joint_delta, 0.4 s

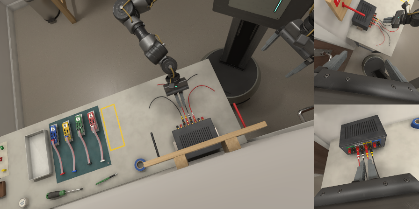R joints 77 43 -95 112 -30 -25 -87, 585 -121 106, 52 54 -66, 72 -69 0, 9. L joints 145 35 -96 142 -62 23 -5, 374 147 384, 34 -22 -91, -53 -85 0, 110. Torso joints 740. Camera 792 33 1020, -16 -27 -95, -47 87 -17

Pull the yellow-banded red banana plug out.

R492498500490512500489501
